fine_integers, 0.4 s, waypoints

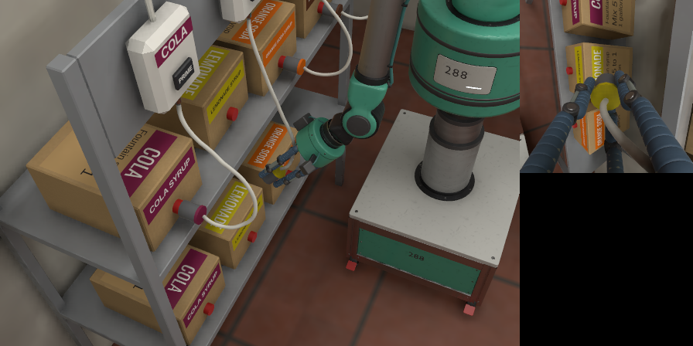R 578 -337 812, 22 -66 -72, 65 -45 61, 38. Camera 1403 135 1933, -55 -34 -76, -45 89 -7
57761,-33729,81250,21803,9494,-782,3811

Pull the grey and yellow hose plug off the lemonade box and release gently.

57704,-35392,80049,22192,10220,-862,7159
